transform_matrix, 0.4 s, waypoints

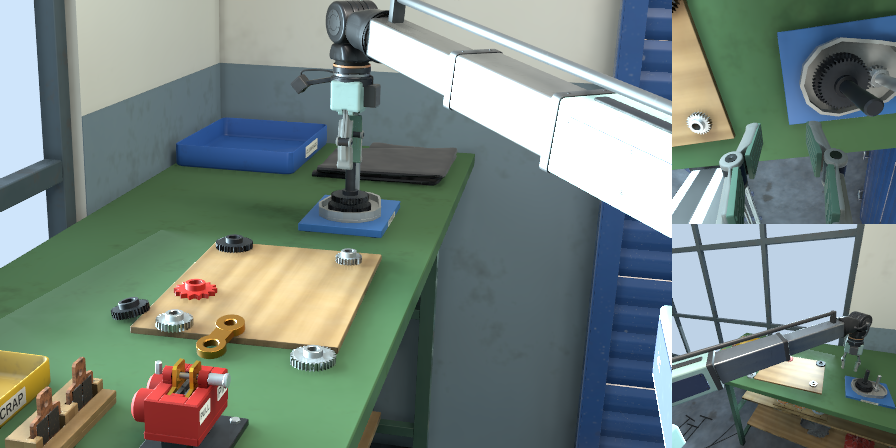R 621 -648 962, -1 0 -100, -9 -100 0, 42. Base. Camera 283 982 1350, 21 -93 -29, -97 -22 2
matrix: 0.996 -0.088 -0.006 0.621 -0.088 -0.996 0.000 -0.648 -0.006 0.000 -1.000 0.962; gripper: 0.042
base: 0.000 0.000 0.000

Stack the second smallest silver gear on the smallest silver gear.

matrix: 0.996 -0.088 0.002 0.590 -0.088 -0.996 -0.003 -0.494 0.002 0.002 -1.000 0.892
